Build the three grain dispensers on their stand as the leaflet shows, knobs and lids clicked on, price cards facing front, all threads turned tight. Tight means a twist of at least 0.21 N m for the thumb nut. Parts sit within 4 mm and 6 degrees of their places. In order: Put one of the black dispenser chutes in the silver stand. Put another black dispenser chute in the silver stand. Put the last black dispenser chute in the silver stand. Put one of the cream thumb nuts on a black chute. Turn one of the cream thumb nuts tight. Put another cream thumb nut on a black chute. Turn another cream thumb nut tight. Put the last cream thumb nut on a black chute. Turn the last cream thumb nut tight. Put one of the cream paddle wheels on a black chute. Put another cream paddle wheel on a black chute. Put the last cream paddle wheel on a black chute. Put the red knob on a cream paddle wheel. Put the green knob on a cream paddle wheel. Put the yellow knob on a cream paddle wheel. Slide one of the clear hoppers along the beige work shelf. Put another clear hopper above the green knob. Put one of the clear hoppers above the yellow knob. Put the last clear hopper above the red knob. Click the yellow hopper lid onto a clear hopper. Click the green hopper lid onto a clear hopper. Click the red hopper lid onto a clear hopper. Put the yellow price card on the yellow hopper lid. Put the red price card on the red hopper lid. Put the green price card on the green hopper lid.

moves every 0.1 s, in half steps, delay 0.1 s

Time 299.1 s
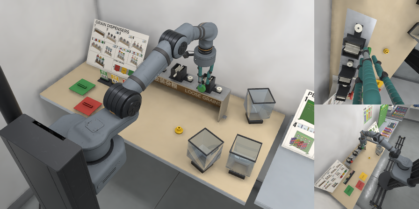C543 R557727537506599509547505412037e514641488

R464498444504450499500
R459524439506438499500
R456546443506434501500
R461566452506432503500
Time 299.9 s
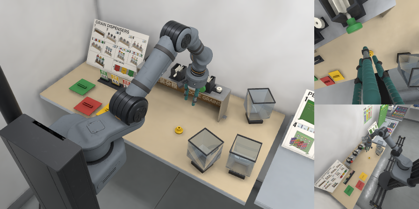C543 R542741517495598518597509479039e517627474

R472580470507430505500
R472578470505430507500
R474576470505434507500
R478566474505444505500
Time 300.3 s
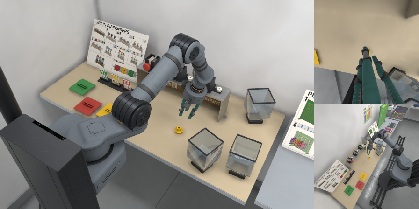C543 R535761509480597515592513538039e526644474

R483550479504456503500
R490526488502476502500
R497508495500492500500
hold
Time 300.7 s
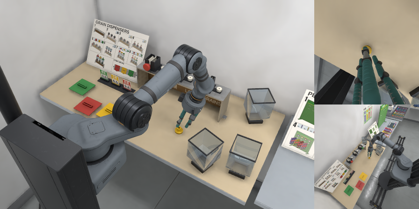C543 R532770506474596510578514561039e527650475

R500500502500500500500
hold
hold
hold
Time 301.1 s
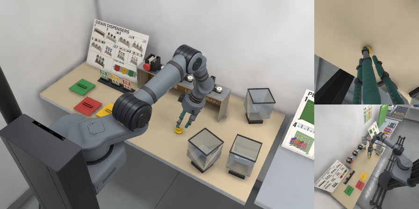C543 R532771506475596510578514561040e527651475

R500520498
R499540496502502498500
R500546498
R500538500
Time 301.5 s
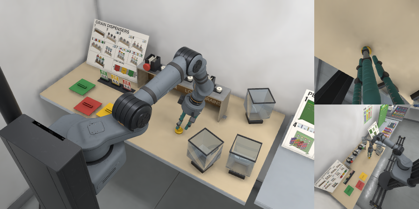C543 R532775505475596511578513561039e528654475

R500522500
R500506500500500500500
hold
R500500500500500500460
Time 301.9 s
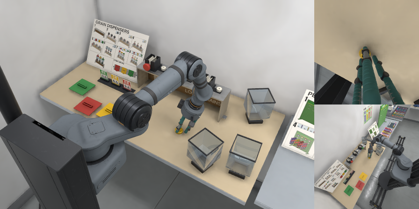C543 R532780505475596511578513561039e529658476

hold
hold
hold
hold
